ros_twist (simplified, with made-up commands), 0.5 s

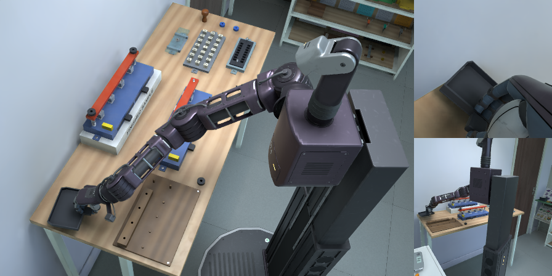R 641 -7 36, 10 -2 -99, 97 -21 10, 20, tips 13 22 104, 20 54 105, 6 54 105, -8 34 49, -18 33 45. Base. Camera 405 624 1284, -9 -59 -80, -100 5 8

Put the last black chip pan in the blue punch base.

twist: {linear: {x: 0.000, y: 0.000, z: 0.015}, angular: {x: 0.00, y: 0.00, z: 0.00}}
gripper: {position: 0.005}
thumb: {thumb_x: 0.000, thumb_y: 0.000, thumb_z: 0.000}
index: {index_x: 0.000, index_y: 0.000, index_z: 0.000}
middle: {middle_x: 0.000, middle_y: 0.000, middle_z: 0.000}
ring: {ring_x: -0.002, ring_y: 0.002, ring_z: -0.004}
little: {little_x: -0.001, little_y: 0.002, little_z: -0.002}
cmd_vel: {linear: {x: 0.000, y: 0.000}, angular: {z: 0.000}}
